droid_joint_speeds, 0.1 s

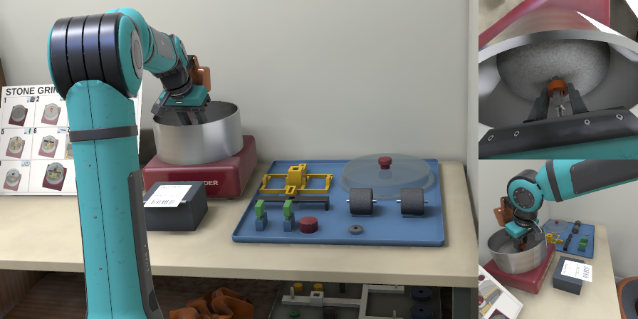R joints 13 10 96 -12 51 28, 812 -204 911, 35 -25 -90, 57 82 0, 35. Camera -727 -94 1369, 93 -13 -34, -17 -98 -11

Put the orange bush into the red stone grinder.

[0.00, 0.01, 0.04, -0.01, -0.05, 0.01, 1.00]
